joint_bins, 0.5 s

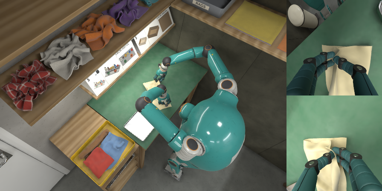R joints 80 63 -85 91 -89 55 -11, 524 -229 39, 14 20 -97, -56 -79 -24, 0, tips 0 -4 146, 12 3 146, -12 3 148. L joints 109 20 -110 92 -68 43 133, 353 -96 36, -14 -20 -97, 60 76 -24, 0, tips 0 6 143, 12 -6 145, -12 -5 145. Torso joints 479. Base. Camera 41 615 1422, 30 -41 -86, -79 -62 1

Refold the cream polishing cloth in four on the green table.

126 124 128 123 127 126 127 0 128 128 128 128 128 128 128 128 128 130 122 123 124 124 130 132 0 128 128 128 128 128 128 128 128 128 128 128 128 128
